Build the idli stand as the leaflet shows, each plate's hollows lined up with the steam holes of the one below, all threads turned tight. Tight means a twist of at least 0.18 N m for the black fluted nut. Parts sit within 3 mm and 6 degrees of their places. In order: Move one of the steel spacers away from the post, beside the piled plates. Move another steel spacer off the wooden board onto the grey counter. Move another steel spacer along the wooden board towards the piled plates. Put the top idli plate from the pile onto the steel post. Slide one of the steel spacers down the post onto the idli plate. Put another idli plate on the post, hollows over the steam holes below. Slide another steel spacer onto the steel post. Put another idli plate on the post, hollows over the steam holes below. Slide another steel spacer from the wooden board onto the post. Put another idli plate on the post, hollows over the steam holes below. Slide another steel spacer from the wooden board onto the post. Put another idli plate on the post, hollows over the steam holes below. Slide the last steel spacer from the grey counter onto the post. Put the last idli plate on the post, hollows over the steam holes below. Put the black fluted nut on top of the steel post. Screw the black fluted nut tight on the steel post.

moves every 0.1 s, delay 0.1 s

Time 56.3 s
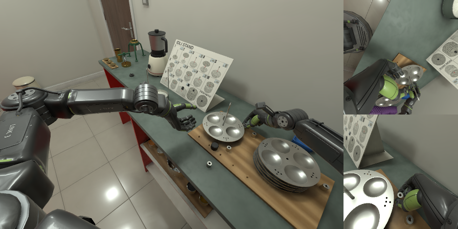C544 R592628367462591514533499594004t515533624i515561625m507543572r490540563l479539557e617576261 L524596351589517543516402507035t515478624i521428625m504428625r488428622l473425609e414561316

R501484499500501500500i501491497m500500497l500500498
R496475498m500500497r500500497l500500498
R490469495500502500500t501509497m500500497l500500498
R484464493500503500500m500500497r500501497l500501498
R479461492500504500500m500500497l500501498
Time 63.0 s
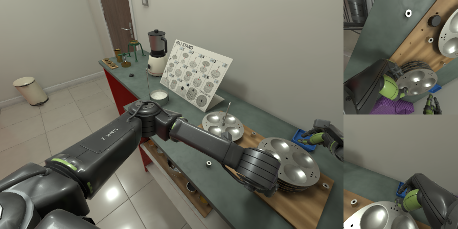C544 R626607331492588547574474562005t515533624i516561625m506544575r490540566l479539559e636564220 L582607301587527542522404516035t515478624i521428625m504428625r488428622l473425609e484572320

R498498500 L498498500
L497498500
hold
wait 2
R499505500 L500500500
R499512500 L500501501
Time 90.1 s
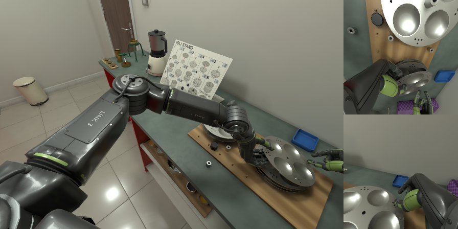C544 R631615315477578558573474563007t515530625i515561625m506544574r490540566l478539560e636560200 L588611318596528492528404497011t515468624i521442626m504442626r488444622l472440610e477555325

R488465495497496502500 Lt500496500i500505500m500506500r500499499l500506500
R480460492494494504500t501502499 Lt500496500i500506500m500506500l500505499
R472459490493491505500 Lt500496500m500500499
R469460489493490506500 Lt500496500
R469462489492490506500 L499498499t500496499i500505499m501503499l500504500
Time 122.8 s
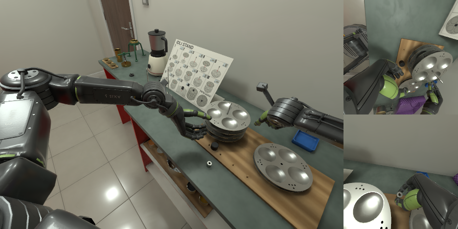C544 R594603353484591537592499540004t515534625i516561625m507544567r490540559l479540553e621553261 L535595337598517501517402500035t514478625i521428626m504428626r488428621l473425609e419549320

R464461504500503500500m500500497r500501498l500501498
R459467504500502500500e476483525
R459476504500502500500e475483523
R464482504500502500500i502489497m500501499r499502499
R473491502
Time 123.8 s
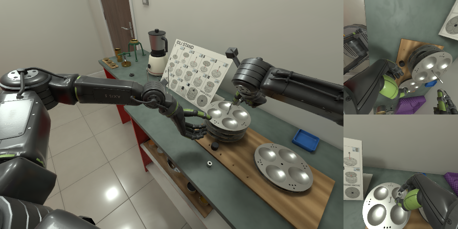C544 R567584356487592538594499535004t515534624i516562626m507545563r490543556l478541551e605544276 L535595337599517501517401500035t514478625i521428626m504428626r488428621l473425609e420549319

R500499498
Rt502512496i501488496l500501500
R500499498
hold
R501499498
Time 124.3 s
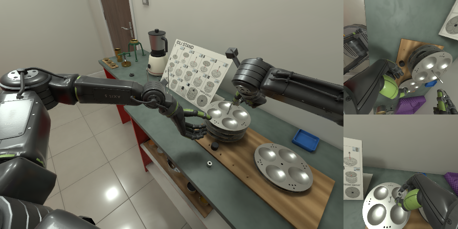C544 R567584355487592538594499535004t515534624i515561625m507545563r490543556l478542551e606544275 L535595337599517501517401500035t514478625i521428626m504428626r488428621l473425609e420549319

hold
hold
R497499506
R493500514
R492503514
R495506509
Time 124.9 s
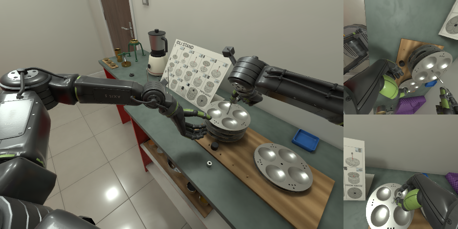C544 R565585360487592538594499535004t515534624i515561625m507545563r490543556l478542551e602545278 L535595337599517501517401500035t514478625i521428626m504428626r488428621l473425609e420549319

R498508504
R500508500
hold
hold
hold
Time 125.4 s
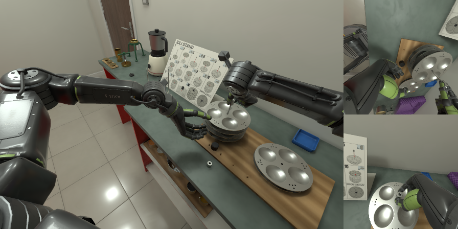C544 R564588361487592538594499535004t515534624i515561625m507545563r490543556l478542551e601546279 L535595337599517501517401500035t514478625i521428626m504428626r488428621l473425609e419549319

hold
hold
R501499499
hold
R501499499
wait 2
R501508499
R501517499
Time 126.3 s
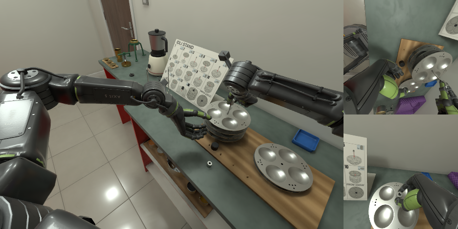C544 R564589362487592538594499535004t515534624i515561625m507545563r490543556l478542551e601547279 L535595337599517501517401500035t514478625i521428626m504428626r488428621l473425609e420549319

R501524498e500510501
R501525498
R500520499
R500514499t501509497i501491497
R500506499t500503499i500497499
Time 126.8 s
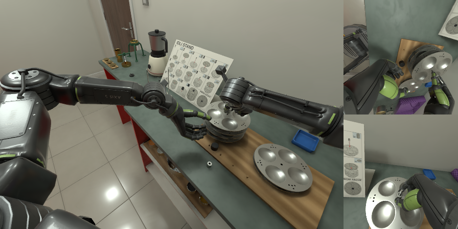C544 R564601361487592538594499535004t515534624i515561625m507545563r490543556l478542551e601553279 L535596337599517501517401500035t514478625i521428626m504428626r488428621l473425609e420549319

Rt500499500i500501500
Rt500497500i500503500
Rt500495500i500505500
Rt500492500i499508500m500498503r500498504l501498503
R501499498t500494500i500505500m500497505r500499504l501497504
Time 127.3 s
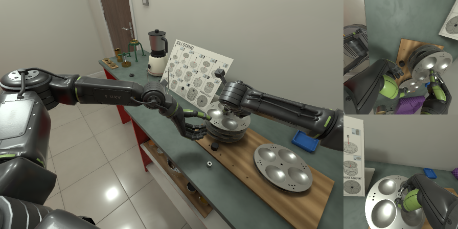C544 R564603362487592538594499535010t515530624i515565625m507545563r490543556l478542551e601554280 L535596337599517501517401500035t514478625i521428626m504428626r488428621l473425609e420549319

Ri500502500m499501507r500498507l500499503
R501498497m499500506l500500502
R503496491i500499500m500500506r500500503l500500502
R506492483r500500502 L502499498
R510486477r500500502l500500502 L507501495500501501500
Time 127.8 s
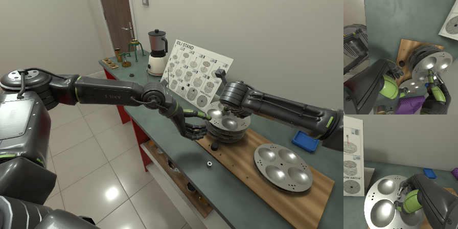C544 R565602359487592538594499535017t515525624i515569625m506543573r490540564l478540556e604553277 L535596337599517501517401500035t514478625i521428626m504428626r488428621l473425609e420549319

R515482474501499500500m500501501 L514505492
R528488472503496499500r500500501l501500502e532493472 L522509488500501502500
R539498470505494498500r500500501e541499460 L528511485501502503500
R545505470506493498500e541504453 L535513482501502503500
R546508470506492498500t500505500i500495500l500499501e538507448 L539516480500502503500
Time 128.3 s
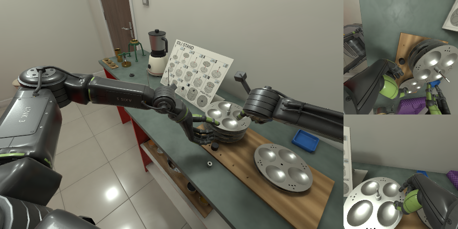C544 R577597347486590541592496539017t515524624i515569625m507544574r490540566l478540558e618551266 L543600333598520499520402499035t514478625i521428626m504428626r488428621l473425609e429549323

R545509470506492498500e534510444 L539518479500503504500
R545506471507492497500t500505500i500495500e529507441 L539515479500503503500
R544509471507492497500t500504500i500496500e523506439 L538517479500502503500
R544508471507492498500t500503499i500496499l501500500 L536516482500502503500
R544507471506492498500t501507498i501492498m500500498r500500498l501501498 L532514486500502502500e539507499
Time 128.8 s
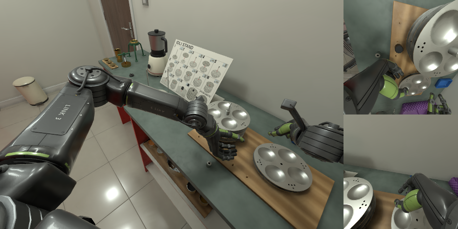C544 R601601332483585550585486551008t515530624i515563626m507544574r490540566l478539559e634554235 L564609322596526494526403498035t514478625i521428626m504428626r488428621l473425609e453551328

R544508471506493497500t500501500i500498500m499500500r501500500l501500500 L526513490500501501500e533505497
R543509472506493497500t500503499i500496499m500500499r500500499l500500499 L518510495
R541512473506493498500t500507498i501493498m500500497r500500497l500500498 L512507498
R532515480505494498500t500498501i500503501m500500501r500500501l500500501 L506502499
R520522487503496499500
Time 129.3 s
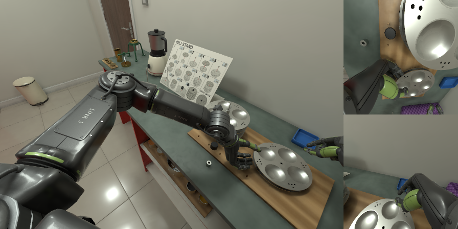C544 R627607317479579557575476561000t516538622i517554623m506544571r490540564l479539557e636557201 L578616318596528492528404497035t514478625i521428626m504428626r488428621l473425609e468555327

R508522494m500500502r500500502
R501517498501500500500m500500501
R498509499
R498502499
hold
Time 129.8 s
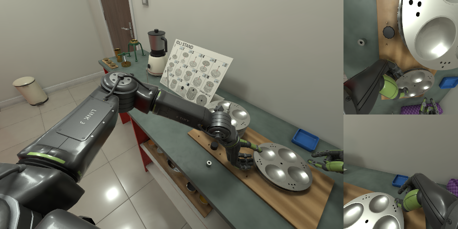C544 R631616315478578559574474562005t515532624i516561626m506544574r490540566l479539559e636558201 L578616318596528492528404498035t514478625i521428626m504428626r488428621l473425609e468555327

hold
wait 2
R498498501 L498498500
hold
R498498500
hold
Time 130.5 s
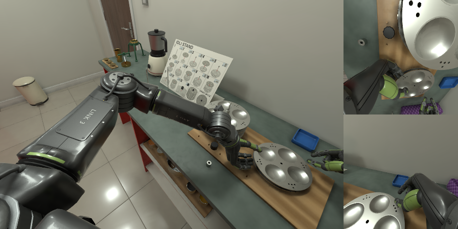C544 R631616315478578559574474562005t515532624i516561626m506544575r490540566l479539559e636558201 L578616318596528492528404498035t514478625i521428626m504428626r488428621l473425609e468555327

hold
R500505499 L500501501
R500512499 L501503502501500500500
R500513500
R500510500 L500500500
R499507500 L499499500
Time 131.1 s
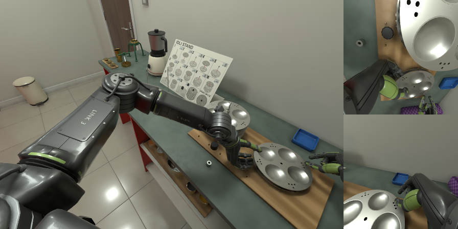C544 R631620315478578559574474562005t515532624i516561626m506544575r490540566l479539559e636560203 L579617319596528493528404497035t514478625i521428626m504428626r488428621l473425609e469555327

R498506499t499500500
R498504500
hold
Rt499497501
hold
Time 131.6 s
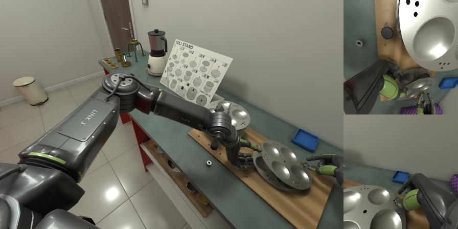C544 R631623315478578559574474562003t515534624i516561626m506544575r490540566l479539559e636561204 L579617319596528493528404497035t514478625i521428626m504428626r488428621l473425609e469555327

hold
R499498499 L505499498
R499497499t499497501e500497502 L511499498
Rt499496501 L515499498
R499499500 L516498498t501492500i500506500m500506500r500504500l500505500
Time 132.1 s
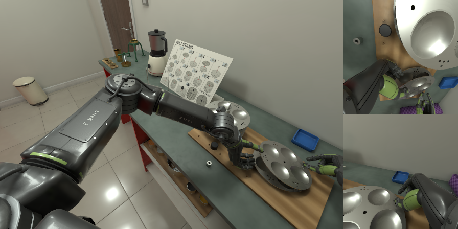C544 R631623315478578559574474562004t515534625i516561626m506544575r490540566l479539559e637561204 L582618319596528493528404497035t514478625i521428626m504428626r488428621l473425609e473557326

L514499497
Rt499496500 L511498498t500492500i500506500m500506500r500504500l500505500
L505499499t500494499i500506499m500506499r500504500l500505500
L500499499t500494500i500506500m500506500r500504500l500505500
Lt500495500i500505500m500506500r500504500l500505500
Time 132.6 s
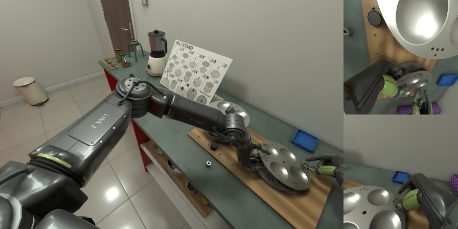C544 R631624315478578559574474562005t515533624i516561626m506544575r490540566l479539559e636561204 L588618318596528493528404497016t515468625i521437625m504437625r488434621l472433609e478558325

R498498499 Lt500495500i500504500m500505500r500504500l500505500
R500492499 Lt500494500i500505500m500506500r500504500l500505500
R501483499 Lt500495499i500505500m500506499r500504500l500505500
R497474498499498501500t500501500 Lt500494499i500505500m500501499r500504500l500505500
R492468496497497501500t500502500 Lt500496500i500506500r500504500l500505500
